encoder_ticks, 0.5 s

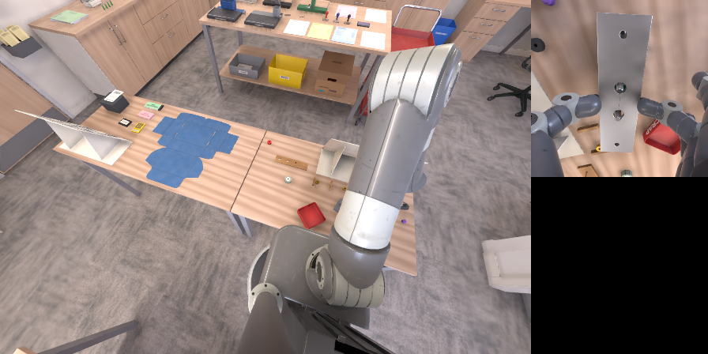R joints -14 40 -44 132 49 36 114, 406 -168 932, -1 0 -100, -94 35 1, 40, tips 0 -33 159, 30 95 176, 0 31 161, -30 95 177. Torso joints 871. Base. Camera 2 177 1722, 45 15 -88, 31 -95 0
1890,2501,1551,3549,2608,2459,3349,40,0,-33,159,30,95,176,0,31,161,-30,95,177,871,0,0,2048

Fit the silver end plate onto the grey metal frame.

1908,2515,1573,3547,2639,2444,3330,25,0,-13,149,30,95,176,0,2,145,-30,95,177,871,0,0,2048
